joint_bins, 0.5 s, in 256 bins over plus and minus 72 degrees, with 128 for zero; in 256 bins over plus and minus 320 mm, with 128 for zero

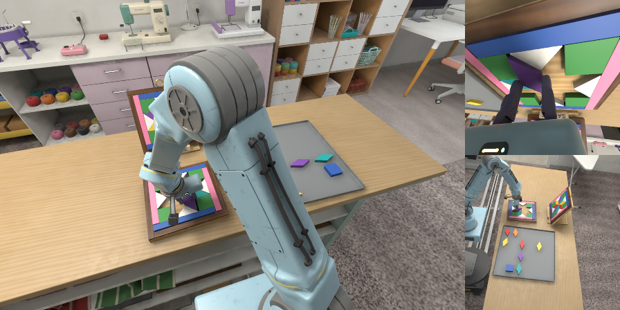R joints -28 28 6 123 -38 35 47, 439 197 915, 14 -14 -98, -4 99 -15, 33. Torso joints 516. Base. Head -17 45. Camera 18 161 1506, 68 -21 -71, -29 -96 0

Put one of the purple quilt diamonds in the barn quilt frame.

141 131 139 123 139 138 109 84 128 128 128 128 128 128
